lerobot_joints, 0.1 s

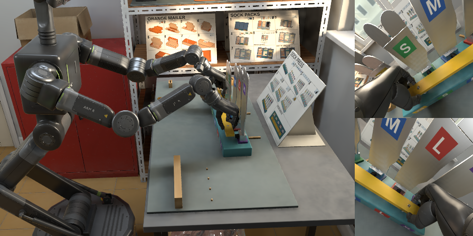R joints 65 9 -28 59 18 -75 19, 710 -154 93, 4 0 -100, 100 1 4, 15, tips 15 25 124, 16 67 125, 6 45 62, -10 43 56, -22 42 51. L joints 65 9 -30 61 18 -77 22, 704 151 92, 3 0 -100, -100 -2 -3, 15, tips 16 -26 124, 16 -67 125, 7 -45 63, -11 -43 56, -22 -42 51. Torso joints 254. Base. Camera 514 -1359 807, 0 88 -48, 100 -2 -4
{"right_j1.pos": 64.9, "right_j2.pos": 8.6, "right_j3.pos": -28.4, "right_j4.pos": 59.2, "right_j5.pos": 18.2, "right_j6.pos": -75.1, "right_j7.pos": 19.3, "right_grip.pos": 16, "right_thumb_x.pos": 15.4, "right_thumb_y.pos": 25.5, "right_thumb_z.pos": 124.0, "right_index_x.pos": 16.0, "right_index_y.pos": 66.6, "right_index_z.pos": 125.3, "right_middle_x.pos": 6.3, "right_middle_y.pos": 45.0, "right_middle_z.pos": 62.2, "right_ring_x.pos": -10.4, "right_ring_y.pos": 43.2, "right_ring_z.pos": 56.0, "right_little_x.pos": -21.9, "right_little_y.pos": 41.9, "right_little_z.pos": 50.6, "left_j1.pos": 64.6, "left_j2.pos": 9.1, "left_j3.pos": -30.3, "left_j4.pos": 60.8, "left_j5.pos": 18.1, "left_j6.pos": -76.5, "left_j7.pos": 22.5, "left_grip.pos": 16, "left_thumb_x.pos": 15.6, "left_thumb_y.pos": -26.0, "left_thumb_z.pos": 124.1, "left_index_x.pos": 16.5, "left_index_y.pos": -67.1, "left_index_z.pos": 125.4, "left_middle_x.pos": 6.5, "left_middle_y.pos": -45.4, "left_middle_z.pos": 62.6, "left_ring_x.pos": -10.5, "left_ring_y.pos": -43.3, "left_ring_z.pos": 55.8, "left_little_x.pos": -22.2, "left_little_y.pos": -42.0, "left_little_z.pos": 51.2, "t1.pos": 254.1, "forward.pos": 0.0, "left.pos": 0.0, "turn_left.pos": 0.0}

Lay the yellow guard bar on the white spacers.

{"right_j1.pos": 63.7, "right_j2.pos": 8.5, "right_j3.pos": -28.6, "right_j4.pos": 58.9, "right_j5.pos": 17.9, "right_j6.pos": -73.7, "right_j7.pos": 19.5, "right_grip.pos": 0, "right_thumb_x.pos": 18.8, "right_thumb_y.pos": 46.4, "right_thumb_z.pos": 117.9, "right_index_x.pos": 18.5, "right_index_y.pos": 47.2, "right_index_z.pos": 119.1, "right_middle_x.pos": 6.3, "right_middle_y.pos": 45.0, "right_middle_z.pos": 62.1, "right_ring_x.pos": -10.7, "right_ring_y.pos": 42.8, "right_ring_z.pos": 55.6, "right_little_x.pos": -21.5, "right_little_y.pos": 41.9, "right_little_z.pos": 50.5, "left_j1.pos": 63.6, "left_j2.pos": 8.9, "left_j3.pos": -30.5, "left_j4.pos": 60.4, "left_j5.pos": 17.7, "left_j6.pos": -75.1, "left_j7.pos": 22.7, "left_grip.pos": 0, "left_thumb_x.pos": 18.9, "left_thumb_y.pos": -47.0, "left_thumb_z.pos": 118.1, "left_index_x.pos": 18.3, "left_index_y.pos": -47.2, "left_index_z.pos": 119.0, "left_middle_x.pos": 6.6, "left_middle_y.pos": -45.5, "left_middle_z.pos": 62.6, "left_ring_x.pos": -10.7, "left_ring_y.pos": -43.5, "left_ring_z.pos": 55.4, "left_little_x.pos": -21.7, "left_little_y.pos": -41.4, "left_little_z.pos": 51.6, "t1.pos": 254.1, "forward.pos": 0.1, "left.pos": 0.0, "turn_left.pos": 0.0}
